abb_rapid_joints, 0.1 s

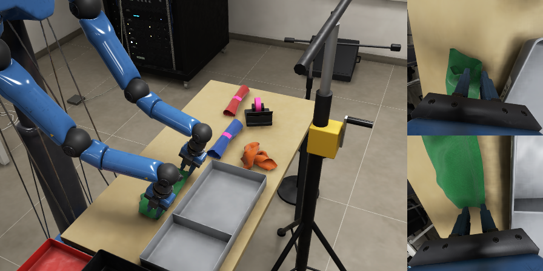R joints -13 28 53 5 -102 103, 494 -100 47, -37 0 -93, 93 0 -37, 26. L joints -9 26 56 3 -104 -81, 494 139 48, -37 1 -93, 93 -1 -37, 26. Torso joints 842. Base. Camera 1189 -912 1165, -40 69 -60, 89 46 -6
T_ROB_R: MoveAbsJ [-13.0,28.0,52.6,5.1,-102.0,103.3], vmax, fine, tool0;
T_ROB_R: g_MoveTo 26.1;
T_ROB_L: MoveAbsJ [-8.9,26.3,55.6,3.0,-103.6,-81.5], vmax, fine, tool0;
T_ROB_L: g_MoveTo 26.2;
Set_torso [841.7];
Set_base [0.0,0.0,0.0];

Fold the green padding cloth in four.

T_ROB_R: MoveAbsJ [-13.5,23.9,63.7,4.2,-105.0,104.3], vmax, fine, tool0;
T_ROB_L: MoveAbsJ [-9.2,22.7,65.5,2.5,-106.5,-81.0], vmax, fine, tool0;
Set_base [-0.1,0.0,0.0];
